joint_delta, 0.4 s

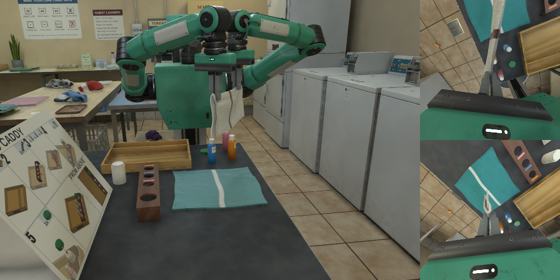R joints 116 -1 -96 46 -67 104 -100, 687 34 280, -1 0 -100, -52 -85 1, 4. L joints 126 34 -96 100 122 -99 34, 513 133 281, 0 0 -100, -53 -85 0, 4. Torso joints 467. Base. Camera 1608 -101 443, -95 12 -30, 13 99 -2

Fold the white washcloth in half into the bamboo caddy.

R513606499643510487627496 L482464523488496502437496
